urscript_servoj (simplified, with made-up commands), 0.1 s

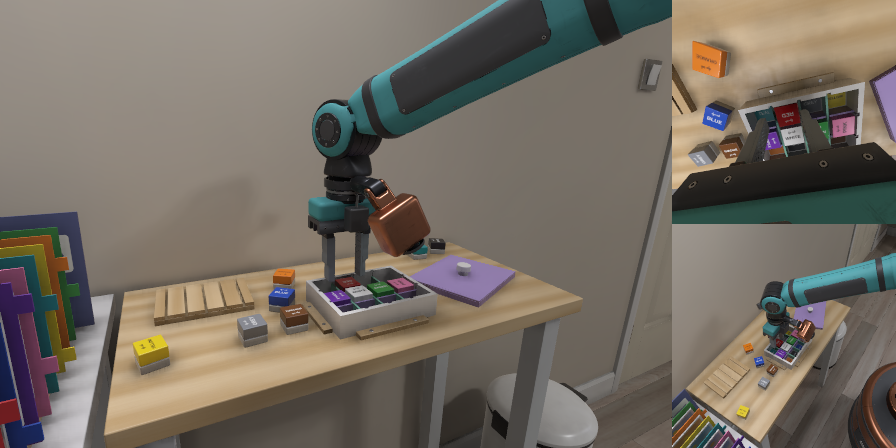R joints -14 9 104 0 66 -157, 706 164 55, 0 0 -100, -14 -99 0, 45. Camera 234 504 294, 80 -54 -27, -56 -83 1
servoj([-0.2502, 0.1648, 1.8166, -0.0035, 1.1590, -2.7454])
rq_move(151)

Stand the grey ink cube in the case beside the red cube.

servoj([-0.3336, 0.1654, 1.7714, -0.0035, 1.2059, -2.6750])
